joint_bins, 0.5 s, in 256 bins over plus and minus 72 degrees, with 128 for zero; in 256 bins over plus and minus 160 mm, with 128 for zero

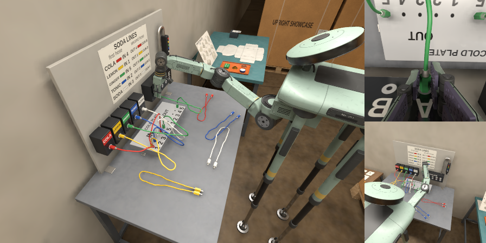R joints 17 107 -81 52 95 -99 24, 892 125 203, 16 3 -99, -23 97 0, 17. Torso joints 619. Base. Camera 170 938 915, 41 -62 -66, -84 -55 -1

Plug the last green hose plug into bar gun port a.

128 128 129 128 130 124 129 1 128 128 128 128
